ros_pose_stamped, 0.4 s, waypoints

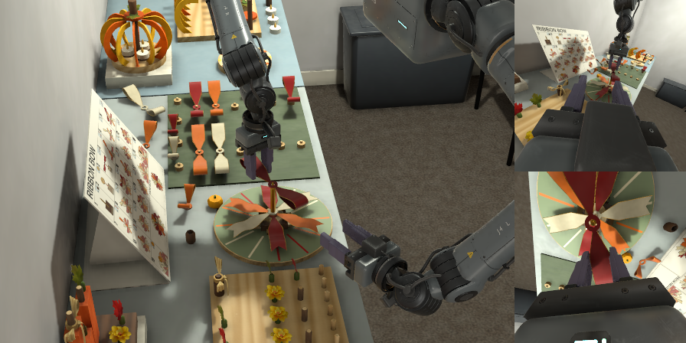R 347 -87 128, 0 -1 -100, 97 26 0, 34. L 317 283 221, 33 -95 -1, -95 -33 -1, 49. Base. Camera 838 1339 1255, -26 -76 -60, -94 34 -2
right_pose: {position: {x: 0.3475, y: -0.0869, z: 0.1279}, orientation: {x: 0.608, y: 0.794, z: -0.002, w: 0.003}}
right_gripper: {position: 0.0341}
left_pose: {position: {x: 0.3168, y: 0.2835, z: 0.2212}, orientation: {x: 0.576, y: -0.414, z: 0.576, w: 0.407}}
left_gripper: {position: 0.0490}
base: {forward: 0.0000, left: 0.0000, turn_left: 0.000}

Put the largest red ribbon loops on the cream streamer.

right_pose: {position: {x: 0.3473, y: -0.0870, z: 0.0884}, orientation: {x: 0.608, y: 0.794, z: -0.002, w: 0.003}}
right_gripper: {position: 0.0300}
left_pose: {position: {x: 0.3168, y: 0.2836, z: 0.2212}, orientation: {x: 0.575, y: -0.414, z: 0.575, w: 0.408}}
base: {forward: 0.0000, left: -0.0001, turn_left: 0.000}
